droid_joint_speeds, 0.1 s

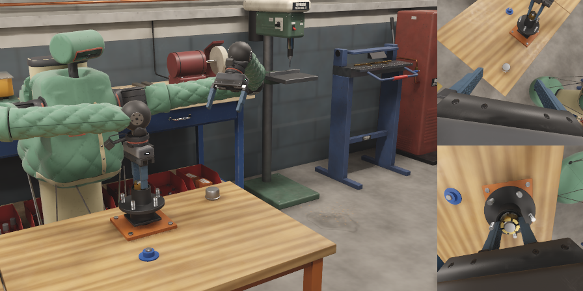R joints 105 34 -96 103 -78 90 158, 752 -61 961, 0 0 -100, -100 -1 0, 36. L joints 104 71 -78 116 -64 77 -18, 667 314 1124, 24 -53 -81, -92 -40 -1, 110. Torso joints 500. Base. Camera 2041 -669 1515, -78 55 -30, 58 82 -2

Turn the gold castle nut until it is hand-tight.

[0.00, 0.01, 0.00, 0.01, 0.00, -0.01, 0.01, 0.49, 0.00, 0.00, 0.00, 0.00, 0.00, 0.00, 0.00, 0.00, 0.000, 0.000, 0.000, 0.00]
